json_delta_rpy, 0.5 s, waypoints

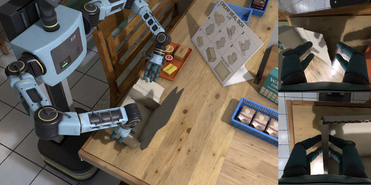R 457 -144 62, -33 2 -94, -3 100 3, 3, tips 19 -10 128, 19 9 128, -19 10 128, -19 -10 128. L 416 246 46, 2 -69 -72, -3 72 -69, 60, tips 18 38 131, 19 -38 131, -19 -38 131, -19 38 131. Base. Camera 850 -695 1139, -30 57 -76, 88 48 1

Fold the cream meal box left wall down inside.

{"right": {"position": {"x": -7.6, "y": -0.1, "z": -11.6}, "rotation": {"roll": 0.2, "pitch": -7.5, "yaw": 0.0}, "grip": 0.00, "thumb": {"thumb_x": 0.0, "thumb_y": 14.2, "thumb_z": -7.1}, "index": {"index_x": 0.0, "index_y": -23.6, "index_z": -14.0}, "middle": {"middle_x": 0.0, "middle_y": -25.1, "middle_z": -15.1}, "ring": {"ring_x": 0.0, "ring_y": 25.8, "ring_z": -15.2}}, "left": {"position": {"x": -1.1, "y": -48.6, "z": -1.3}, "rotation": {"roll": -8.1, "pitch": -0.4, "yaw": 1.1}, "thumb": {"thumb_x": 0.0, "thumb_y": -0.4, "thumb_z": -0.3}, "index": {"index_x": 0.0, "index_y": -0.3, "index_z": 0.0}, "middle": {"middle_x": 0.0, "middle_y": 0.5, "middle_z": 0.1}, "ring": {"ring_x": 0.0, "ring_y": 0.2, "ring_z": 0.0}}}
